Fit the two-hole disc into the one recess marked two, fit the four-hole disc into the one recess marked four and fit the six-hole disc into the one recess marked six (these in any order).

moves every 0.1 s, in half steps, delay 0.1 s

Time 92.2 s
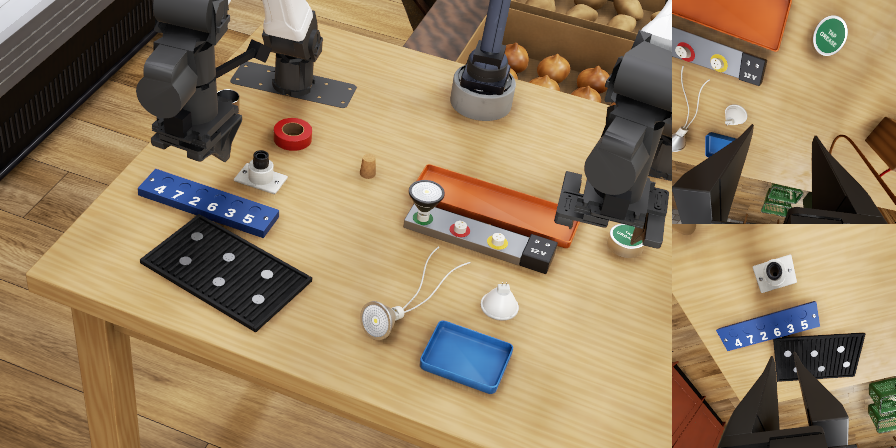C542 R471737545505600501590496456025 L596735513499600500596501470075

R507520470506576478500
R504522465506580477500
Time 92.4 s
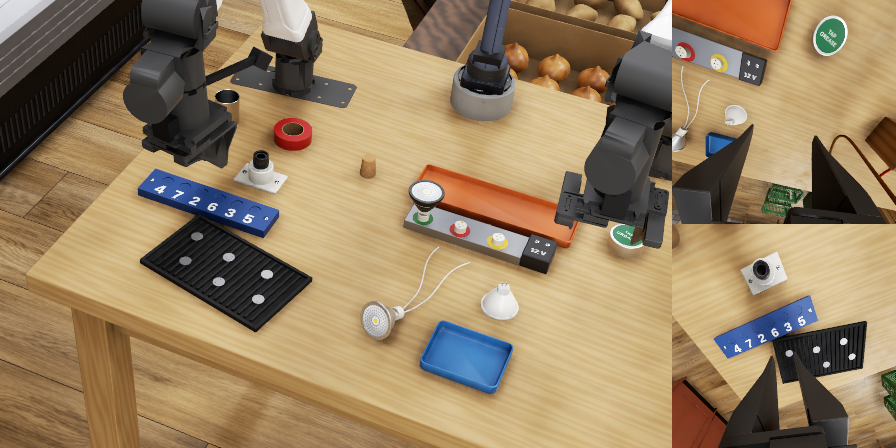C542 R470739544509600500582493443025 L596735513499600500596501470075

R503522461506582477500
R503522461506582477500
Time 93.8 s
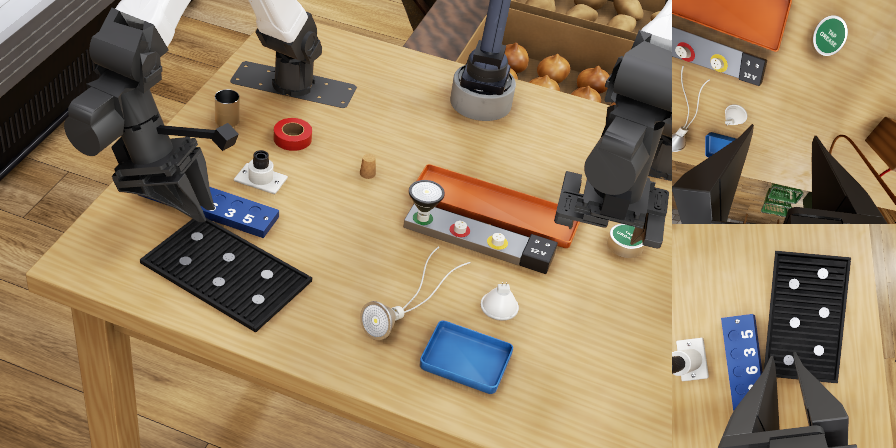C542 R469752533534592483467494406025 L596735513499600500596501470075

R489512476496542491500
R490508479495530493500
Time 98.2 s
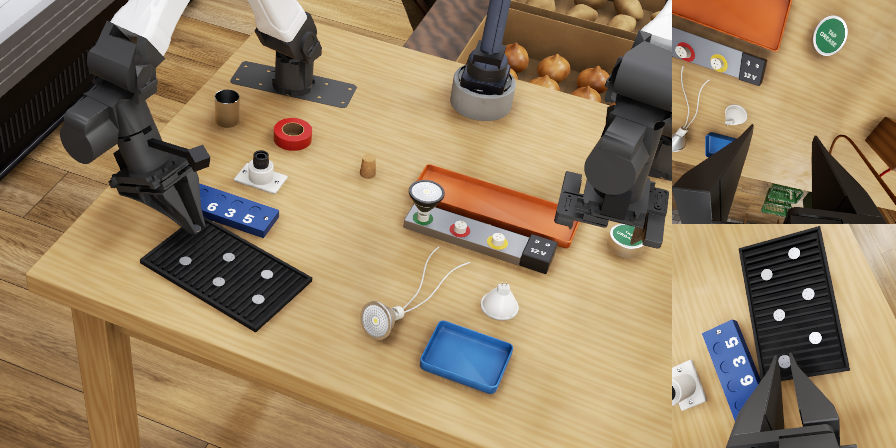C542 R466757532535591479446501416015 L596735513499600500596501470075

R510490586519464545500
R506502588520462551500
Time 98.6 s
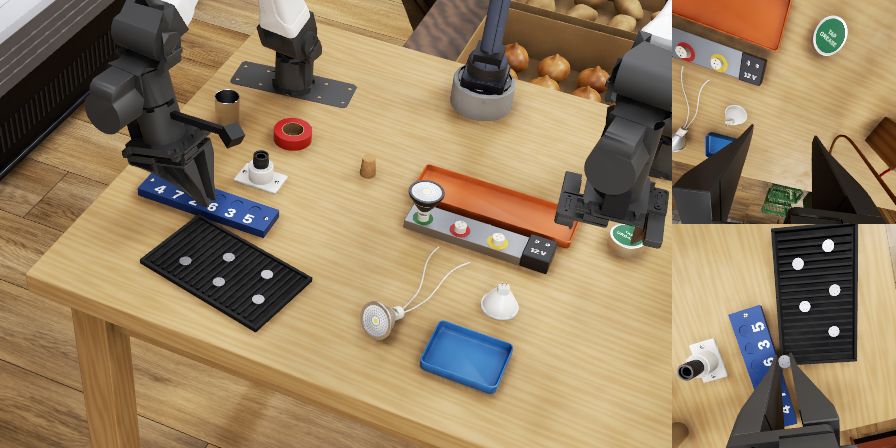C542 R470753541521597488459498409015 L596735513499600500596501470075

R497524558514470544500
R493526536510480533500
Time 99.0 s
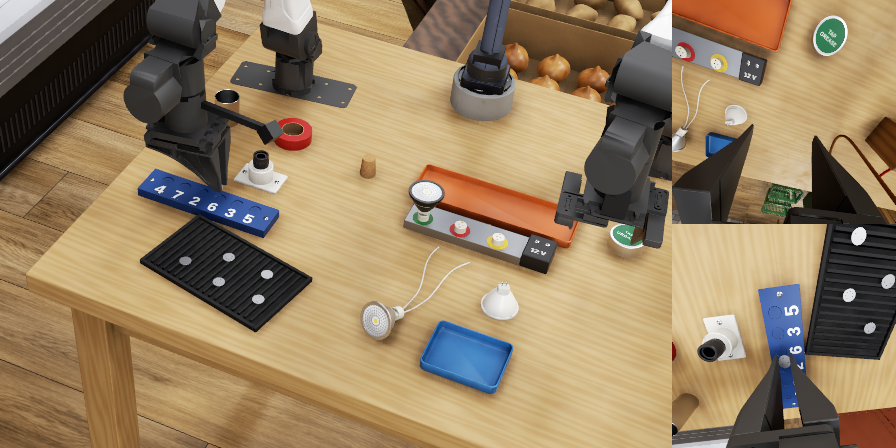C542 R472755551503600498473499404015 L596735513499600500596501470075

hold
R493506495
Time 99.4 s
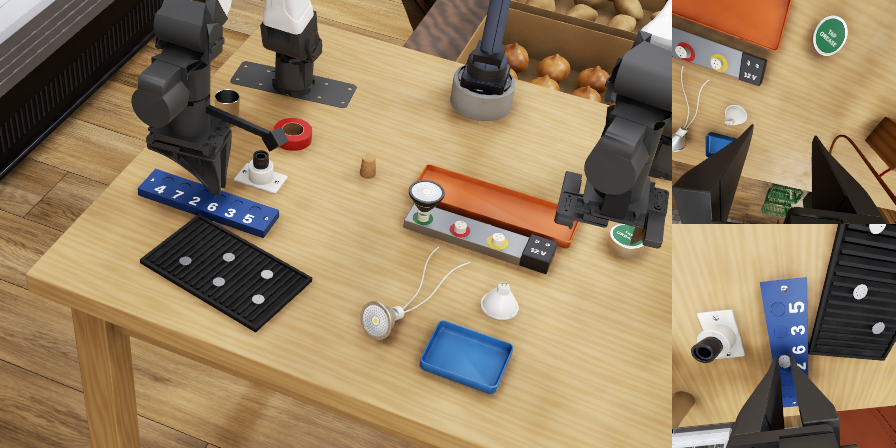C542 R471757552498600499475499403015 L596735513499600500596501470075

hold
R500502500
R500502500500500500500
hold
R500502500
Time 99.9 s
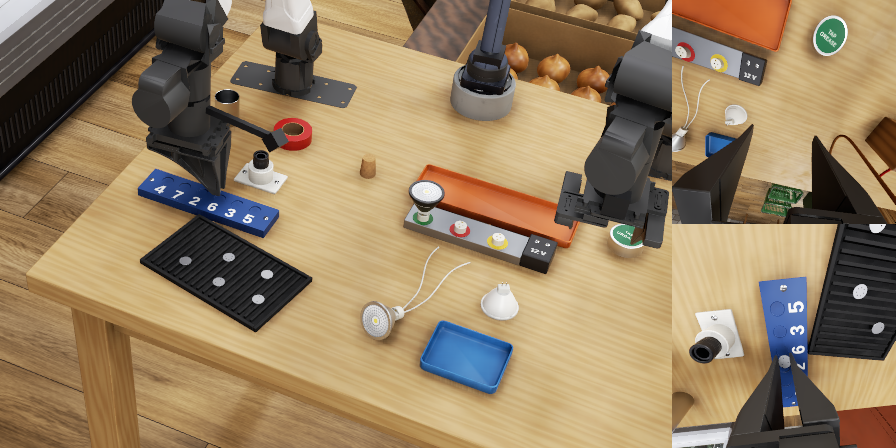C542 R471757552498600499476499403015 L596735513499600500596501470075

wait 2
R500506500500502500500
R500510500502504500500
R502514500504506499500
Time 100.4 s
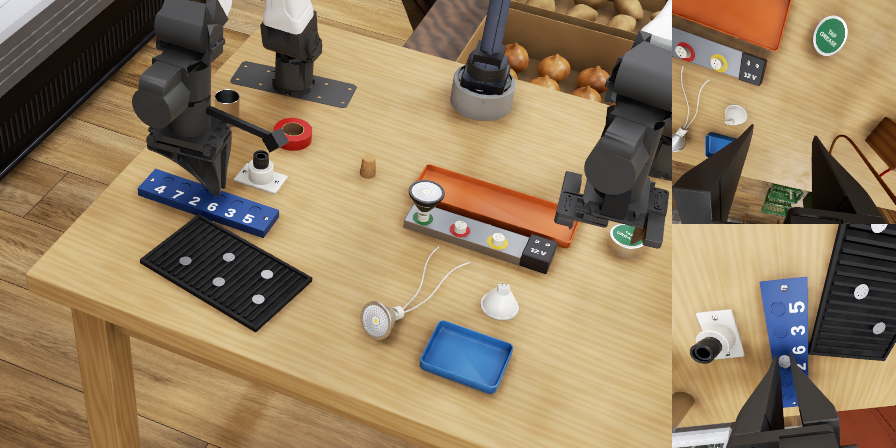C542 R471757552498600499476499403015 L596735513499600500596501470075

R502514498504508499500
R502514498504508499500
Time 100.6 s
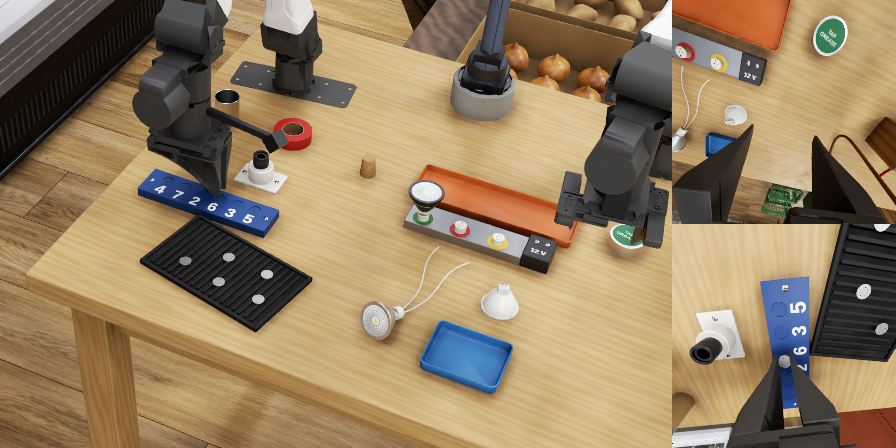C542 R471758552499600500475500403015 L596735513499600500596501470075

R500512498504508499500
R500510498502508500500
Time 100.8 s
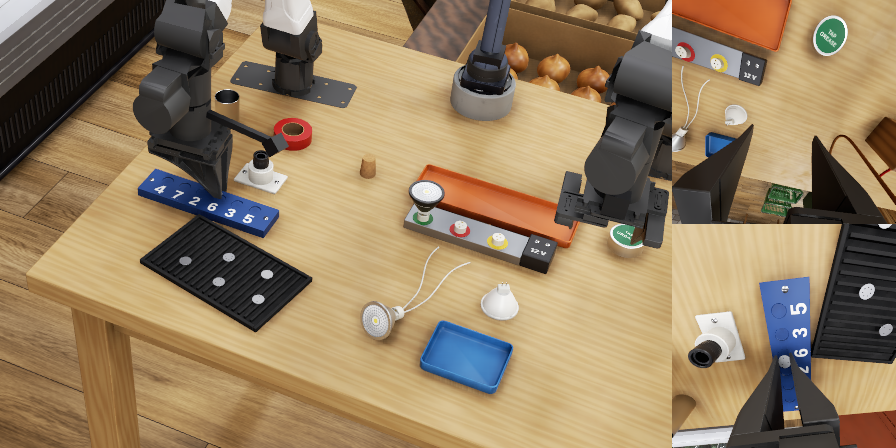C542 R472759552499600501474501403015 L596735513499600500596501470075

hold
hold
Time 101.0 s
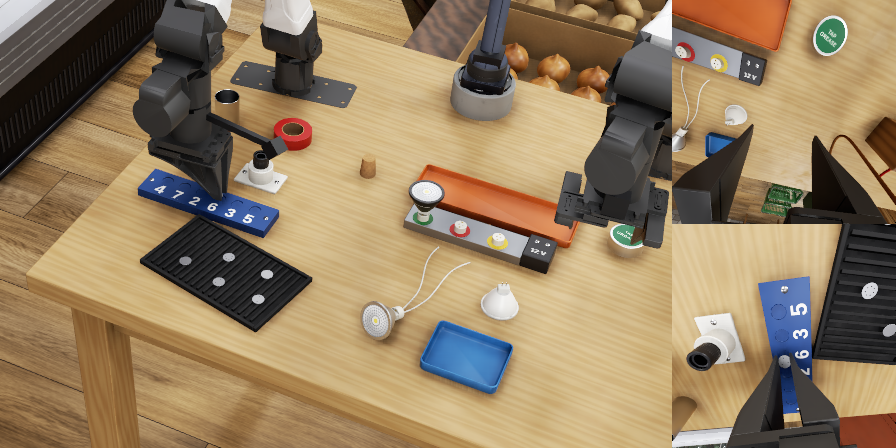C542 R472760552499600502473502404015 L596735513499600500596501470075

hold
hold
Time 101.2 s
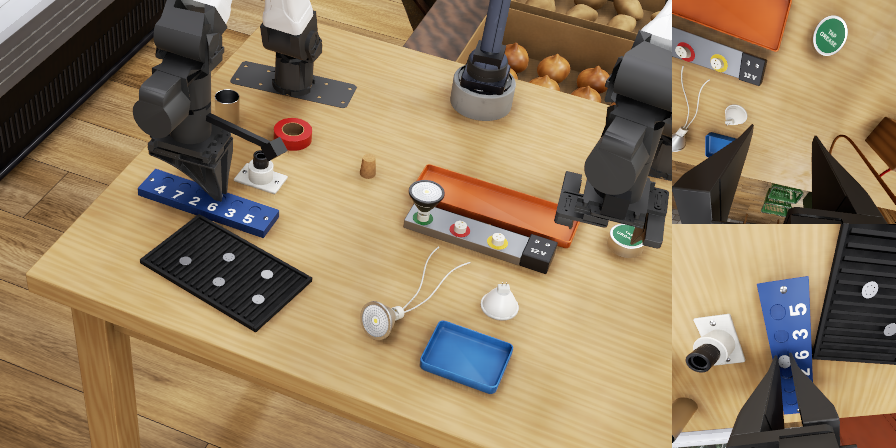C542 R472760552499600502472502404015 L596735513499600500596501470075

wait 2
R503504495500506500500
R505504493500508500500
R507504493500506500500
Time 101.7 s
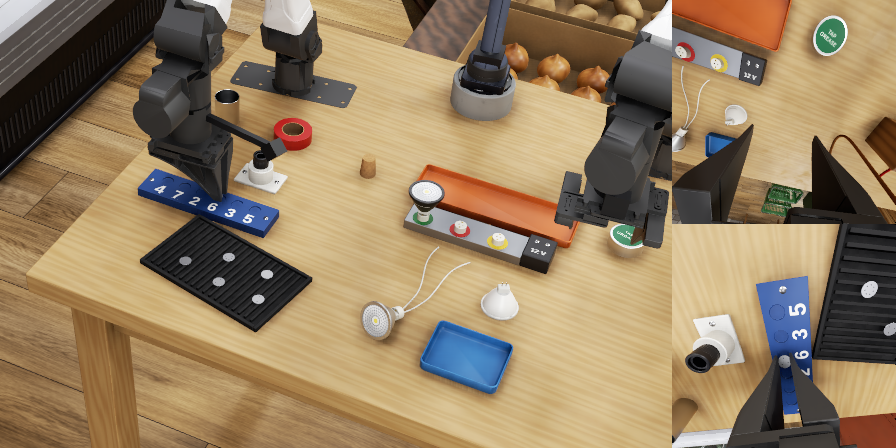C542 R472760552499600502471502404015 L596735513499600500596501470075

R507502495500502500500
R507502495
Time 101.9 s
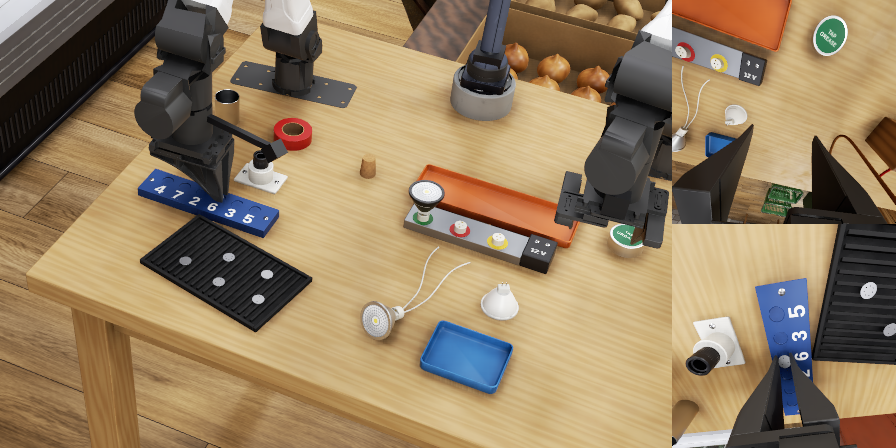C542 R472760552500600503470502405015 L596735513499600500596501470075

R506502497500498500500
R504502497
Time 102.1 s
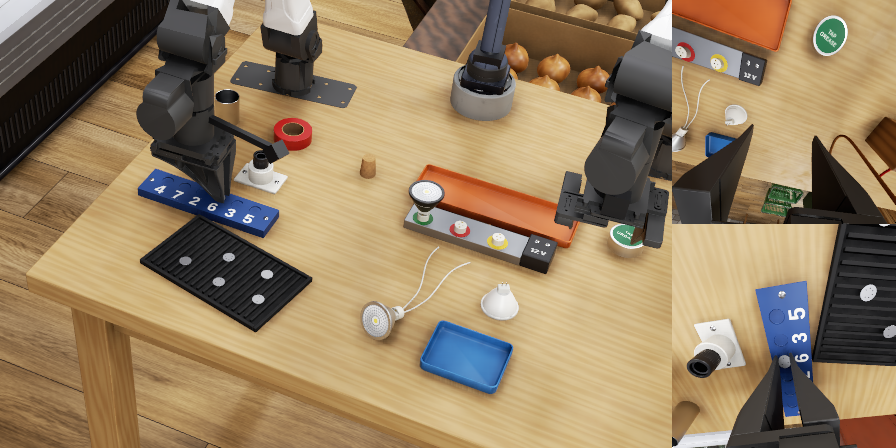C542 R473760551500600503470502405015 L596735513499600500596501470075

hold
hold
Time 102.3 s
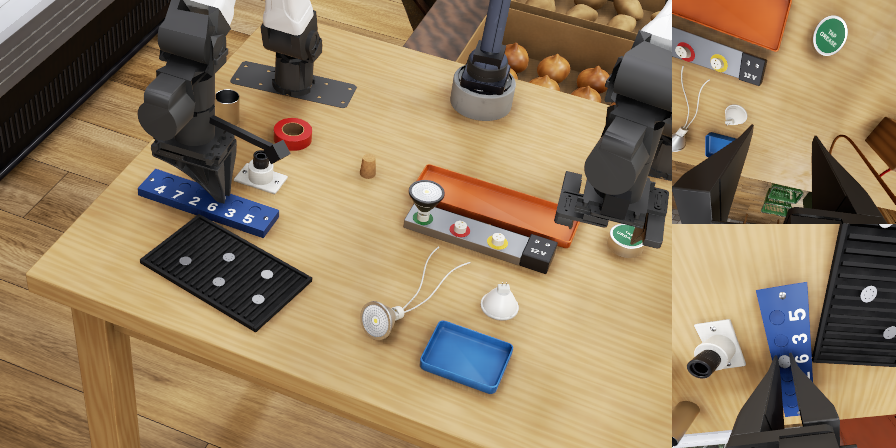C542 R473760551499600503471502404015 L596735513499600500596501470075

hold
hold
R504502497500500500510
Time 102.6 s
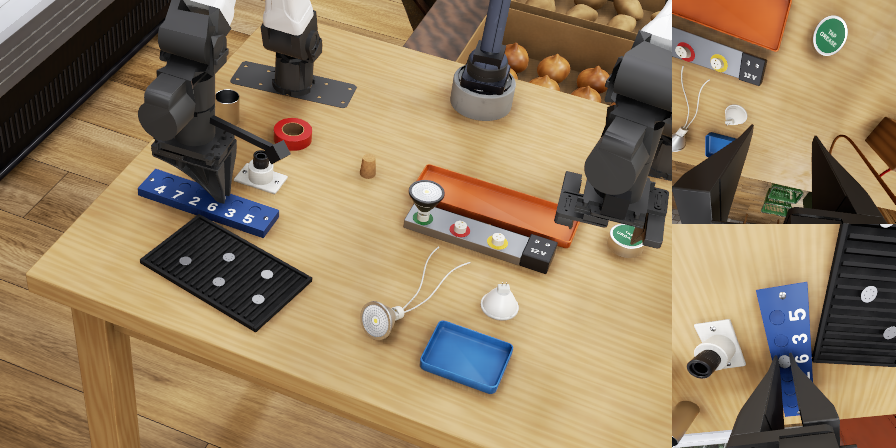C542 R473760551499600503471502404015 L596735513499600500596501470075

hold
hold
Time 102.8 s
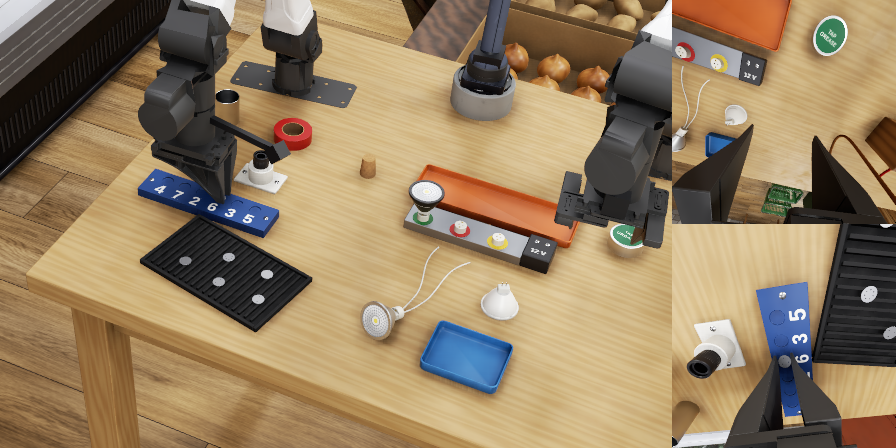C542 R473760551499600503471502404025 L596735513499600500596501470075

hold
hold
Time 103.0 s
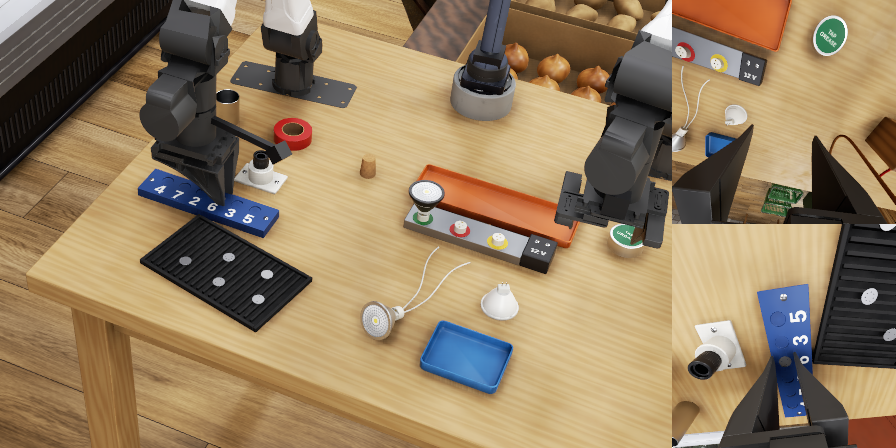C542 R473760551499600503471502404025 L596735513499600500596501470075

hold
R498488500
R498476498
R511466482499504496500
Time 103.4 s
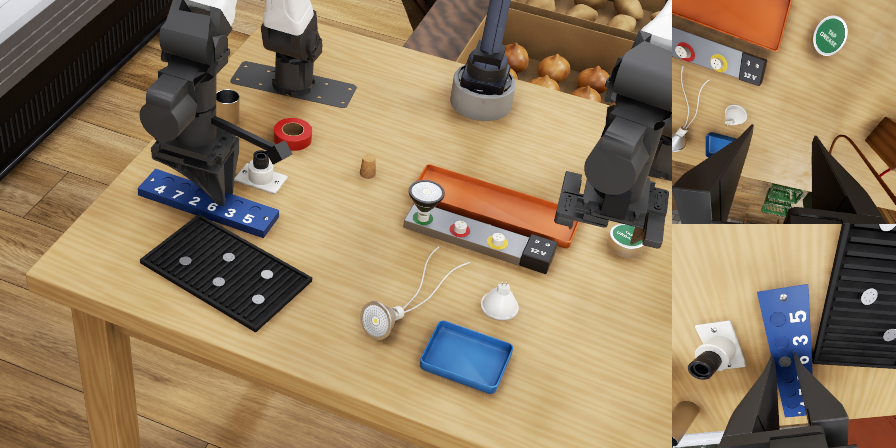C542 R473760551499600503471502404025 L596735513499600500596501470075

R527462460498506490500
R544472433493512483500
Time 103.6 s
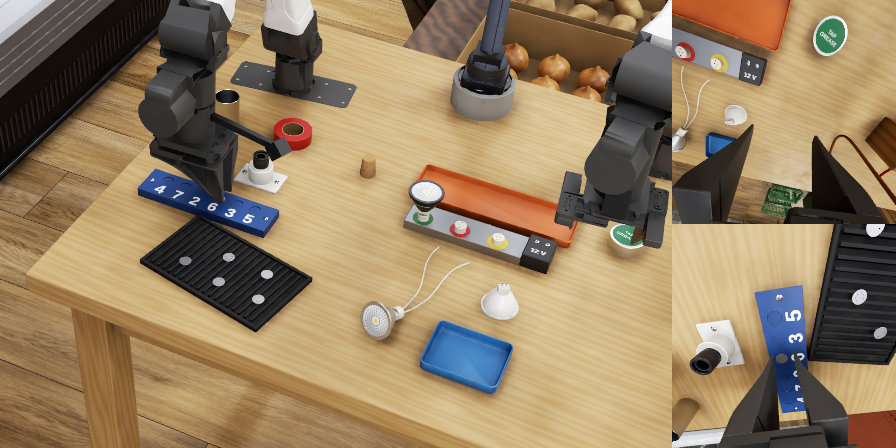C542 R473757550499600502471501404025 L596735513499600500596501470075

R557486412489518474500
R564496398486526468500
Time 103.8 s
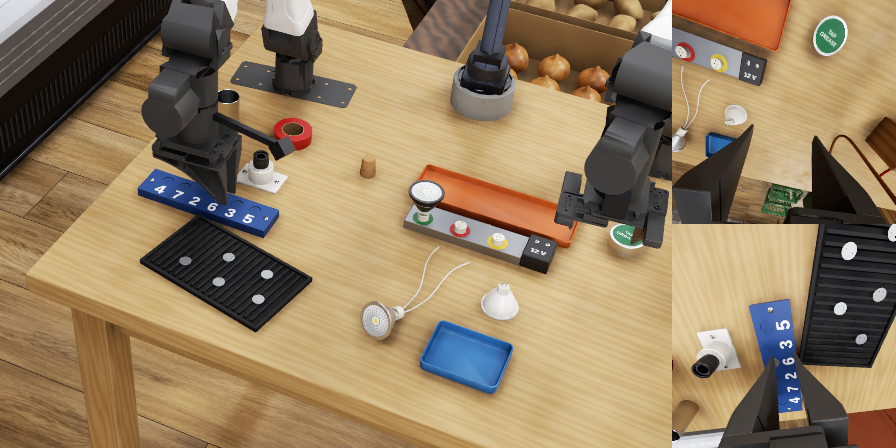C542 R476755544501600500470500404025 L596735513499600500596501470075

R569500389483530463500
R568498385478532459500
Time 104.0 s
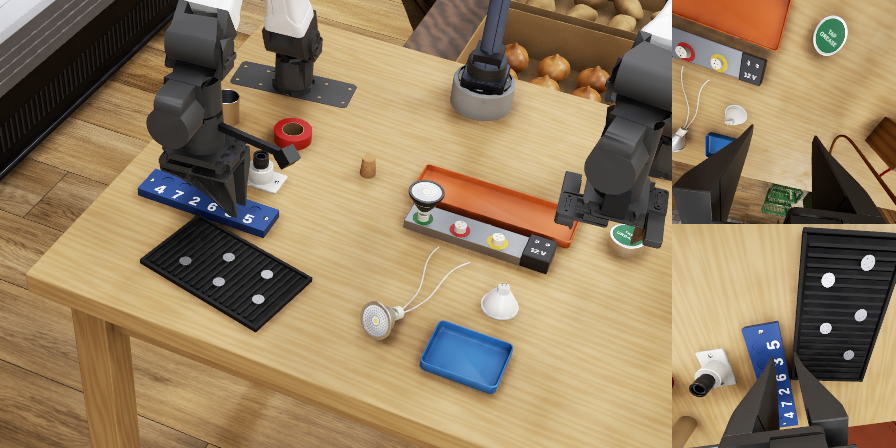C542 R480755538508600497466500406025 L596735513499600500596501470075

R566496386476532458500
R560494389476532458500
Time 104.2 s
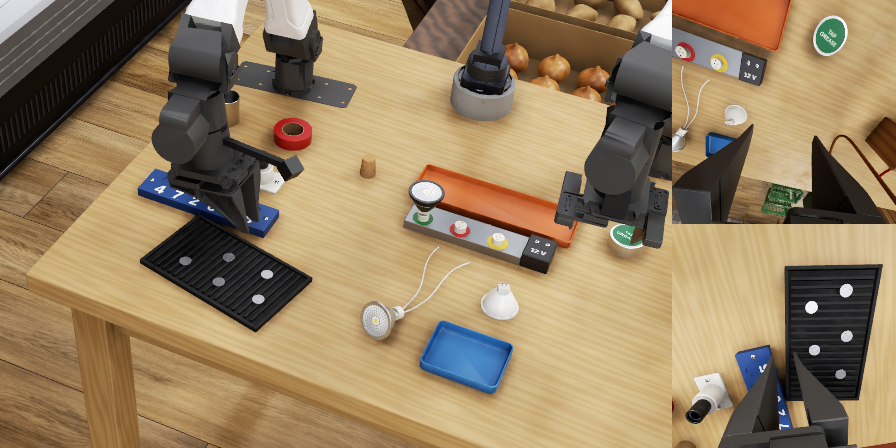C542 R485756530516598492460499408025 L596735513499600500596501470075

R556496396477530462500
R537504418480526467500
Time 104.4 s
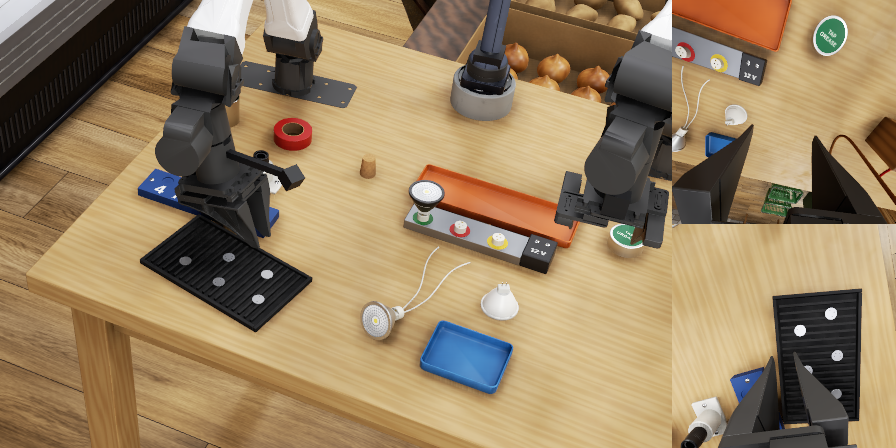C542 R489756523524596486454498411025 L596735513499600500596501470075

R519514441483522475500
R505518462489514484500
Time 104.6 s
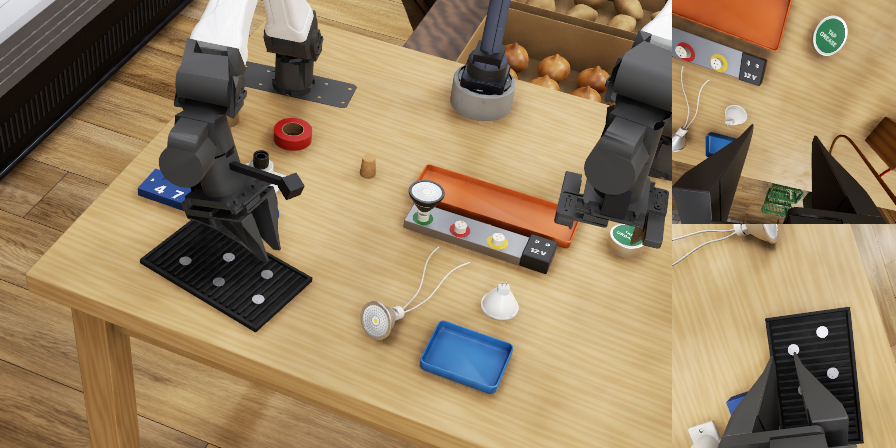C542 R492757518530593480449498414025 L596735513499600500596501470075

R502518477492506489500
hold
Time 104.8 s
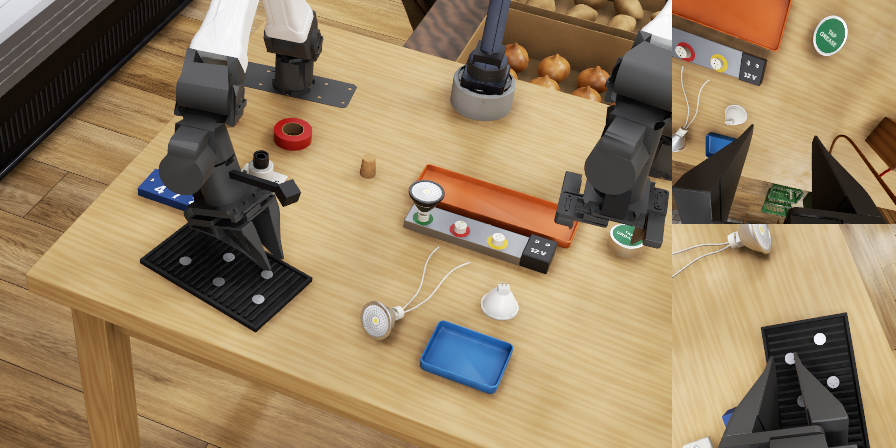C542 R492758516532592478447498415025 L596735513499600500596501470075

hold
hold
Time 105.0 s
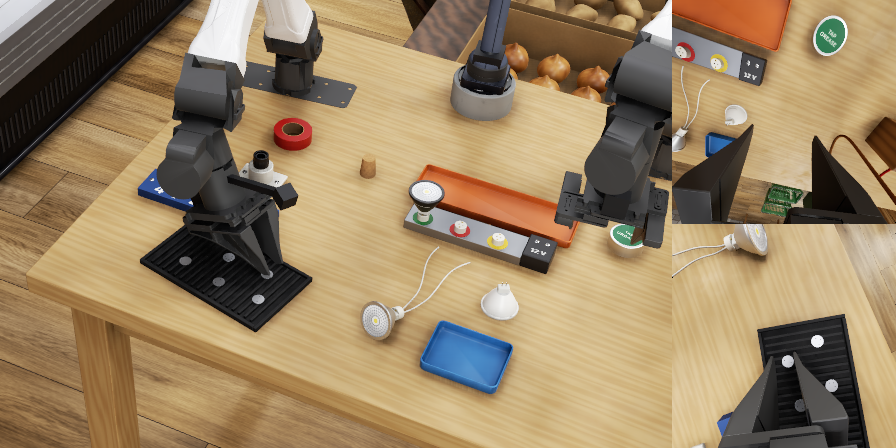C542 R492759515533591476446498416025 L596735513499600500596501470075

hold
hold
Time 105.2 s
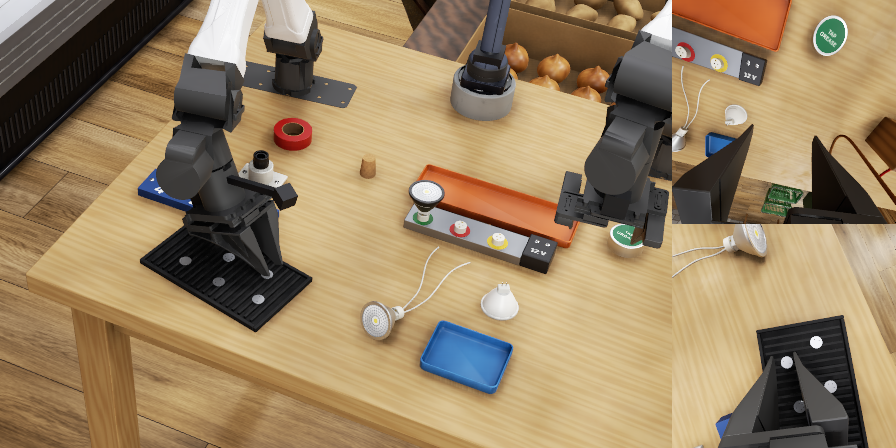C542 R492759515533591476446497416025 L596735513499600500596501470075

R500502500500502498500
hold
hold
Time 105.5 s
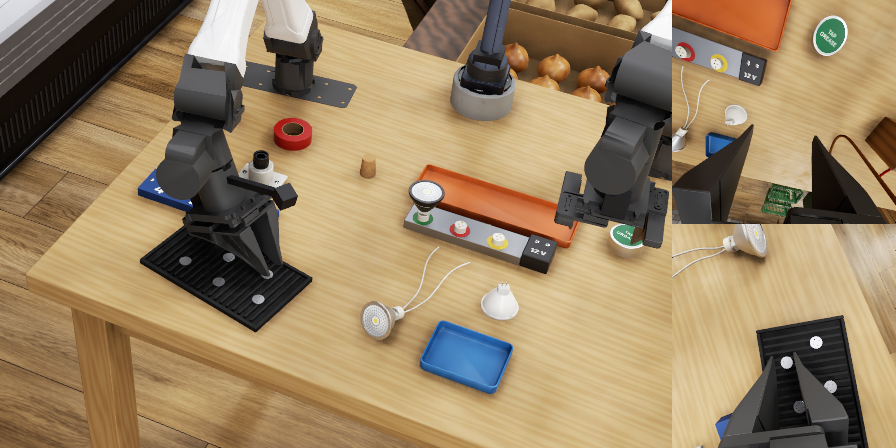C542 R492759515533591476446497416025 L596735513499600500596501470075

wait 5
R498502498500502500500
R498506498
R496512499502504498500
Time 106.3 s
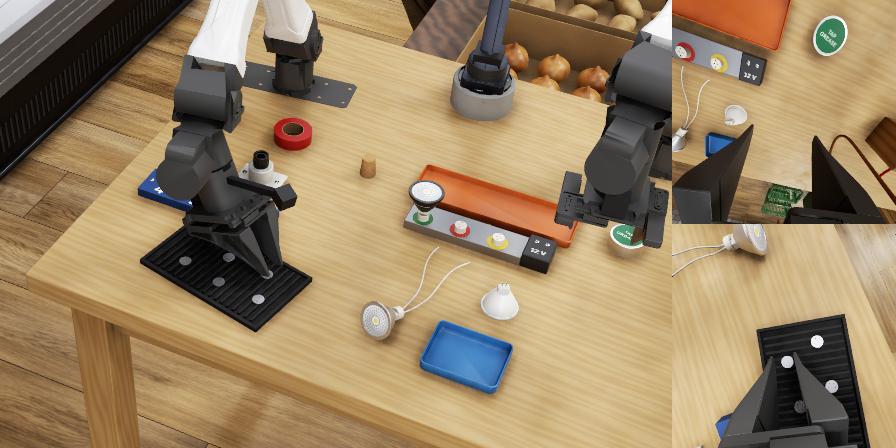C542 R492760515533591476446498416025 L596735513499600500596501470075

R494518499504504497500
R494520499
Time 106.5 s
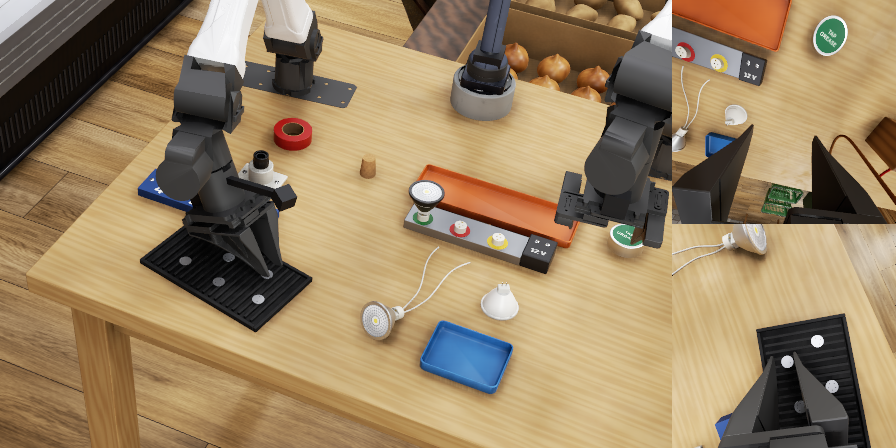C542 R491760515533591476446498416025 L596735513499600500596501470075

R496518501504504497500
R496512501
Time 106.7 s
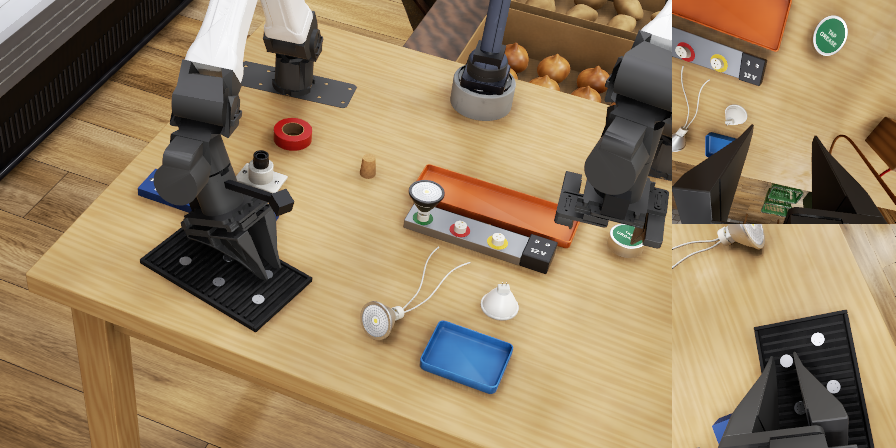C542 R491762515534591477445499416025 L596735513499600500596501470075

R496510499
R496510499504502499500
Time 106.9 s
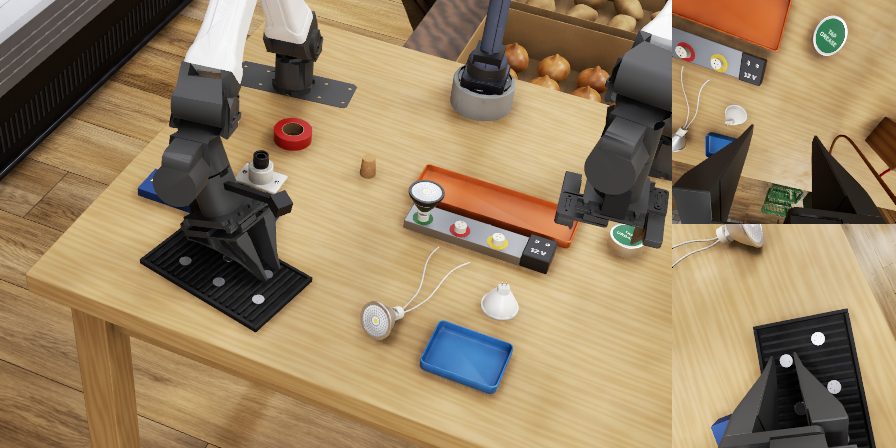C542 R491762515534591477445500416025 L596735513499600500596501470075

hold
hold
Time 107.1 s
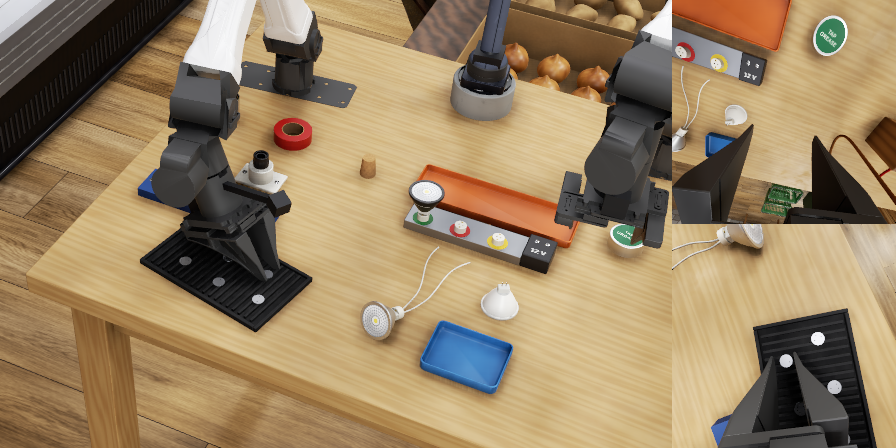C542 R491762515535591477445500417025 L596735513499600500596501470075

hold
hold
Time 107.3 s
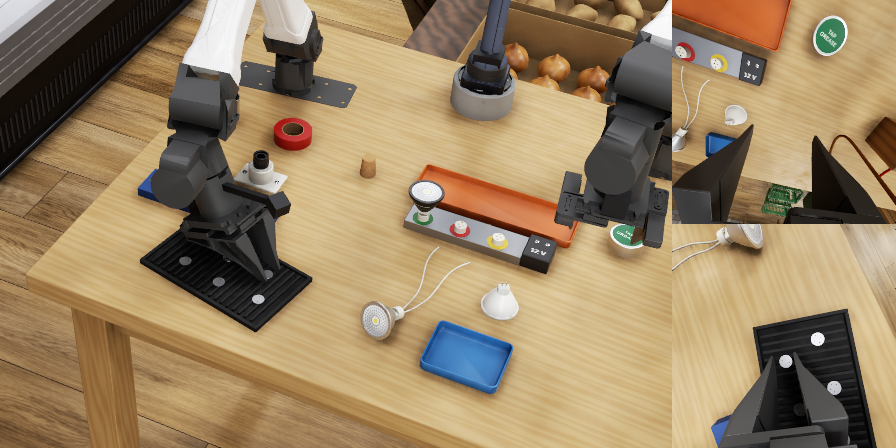C542 R491762515535591478445501417025 L596735513499600500596501470075

R494508501500502502497
hold
R496508503502502502497
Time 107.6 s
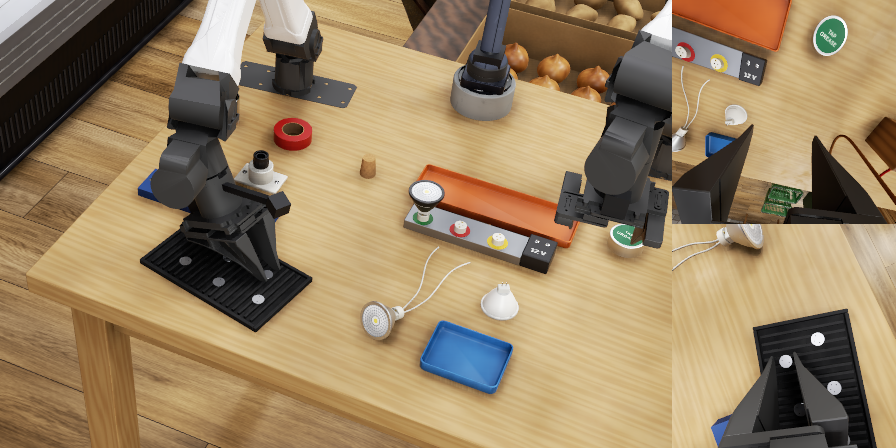C542 R491762515535591478445501417022 L596735513499600500596501470075

hold
R497508505505502503497
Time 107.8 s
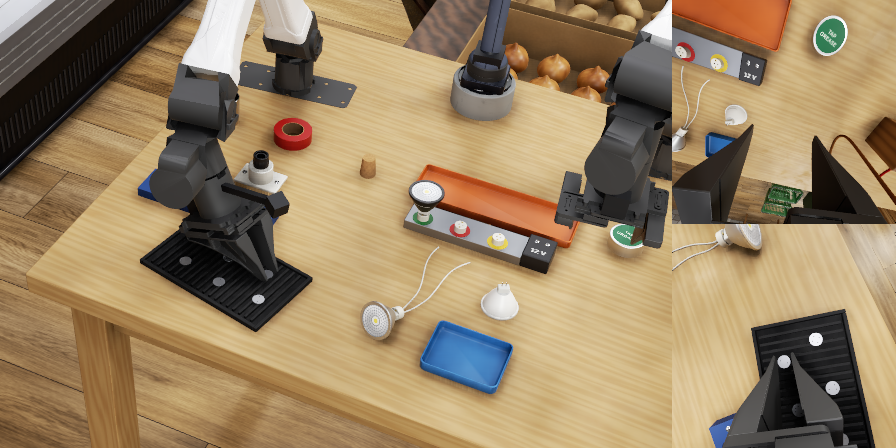C542 R491762515536591477445500417019 L596735513499600500596501470075

hold
R495508505505502503497
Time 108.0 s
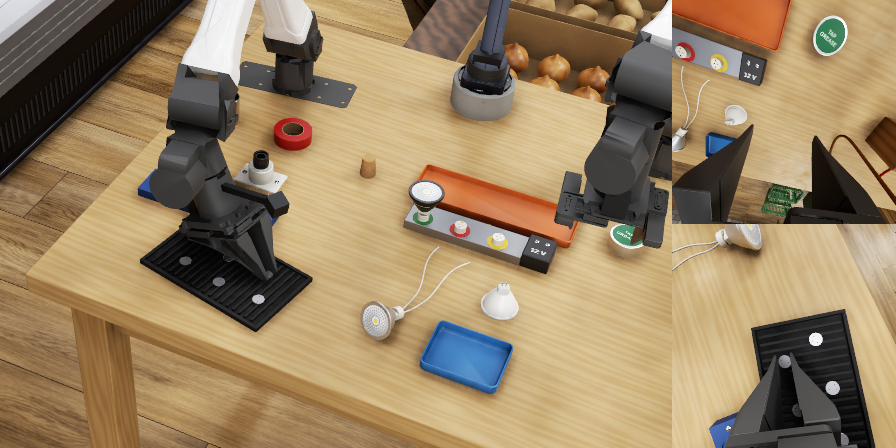C542 R491762515536591477445500417017 L596735513499600500596501470075

hold
R495502505
